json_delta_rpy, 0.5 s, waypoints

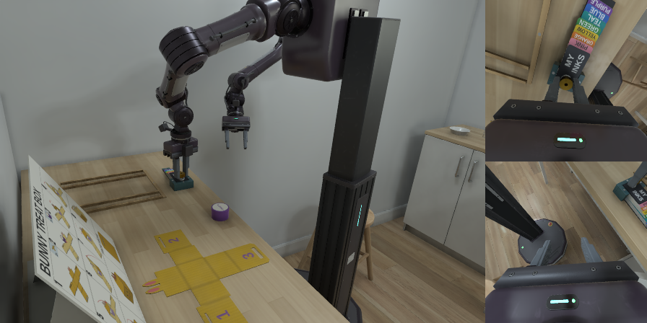R 337 85 905, -51 42 -75, 63 78 1, 59. L 326 366 870, 1 0 -100, 1 -100 0, 25. Base. Camera -582 1044 1379, 63 -68 -38, -72 -69 5

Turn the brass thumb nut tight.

{"right": {"position": {"x": -0.1, "y": 0.0, "z": 0.1}}, "left": {"position": {"x": -0.1, "y": 0.2, "z": -0.9}, "rotation": {"roll": 0.2, "pitch": 0.4, "yaw": -62.2}, "grip": 0.18}, "base": {"forward": 0.1, "left": 0.0, "turn_left": 0.0}}
